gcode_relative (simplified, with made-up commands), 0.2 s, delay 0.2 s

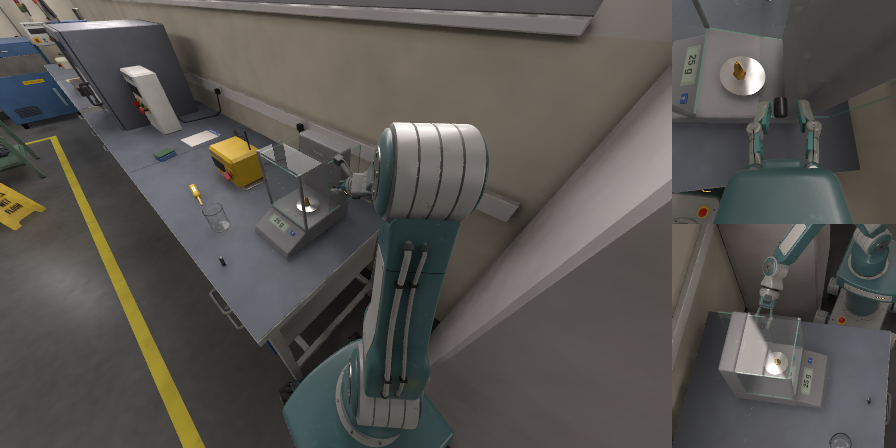R 516 -246 201, 83 3 -55, 21 -94 26, 29. Camera 8 108 664, 57 -39 -72, -56 -83 0

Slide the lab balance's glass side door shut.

G91 G1 X0.0 Y0.0 Z0.0 A0.0 B0.0 C0.0 S10.9
